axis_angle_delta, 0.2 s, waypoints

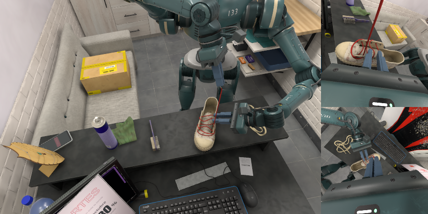R 483 24 325, 33 32 -89, 93 -29 25, 2. L 460 41 93, -20 -86 -46, -98 14 15, 15. Base. Camera 951 -30 785, -59 -19 -79, -20 98 -9

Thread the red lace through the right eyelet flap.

right position: 0.1 0.0 0.0; rotation: -0.95 -0.06 -0.30 0.1; gripper: 0.0
left position: 0.0 0.0 -0.2; rotation: 0.98 -0.19 0.03 0.3; gripper: 1.4
